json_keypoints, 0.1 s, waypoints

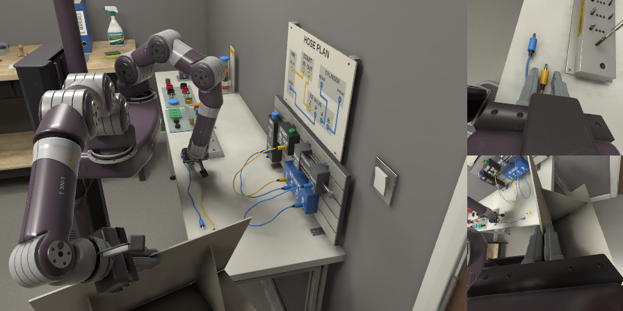R 224 -588 309, 49 61 -62, 36 -79 -49, 7. L 232 239 21, -18 71 -68, 97 25 0, 27. Base. Camera 367 -1121 847, 2 86 -51, 100 -2 0
{"right": {"points": [165.2, -661.7, 383.9, 218.8, -577.7, 315.8, 228.6, -599.0, 302.5]}, "left": {"points": [253.9, 154.0, 103.2, 254.9, 244.5, 21.1, 209.8, 233.1, 21.1]}, "base": [0.0, 0.0, 0.000]}

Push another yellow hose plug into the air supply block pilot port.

{"right": {"points": [166.0, -662.2, 383.6, 220.3, -580.2, 314.2, 227.9, -596.2, 304.2]}, "left": {"points": [255.1, 154.3, 102.2, 256.3, 244.7, 19.9, 211.2, 233.3, 19.9]}, "base": [0.5, -0.7, 0.000]}
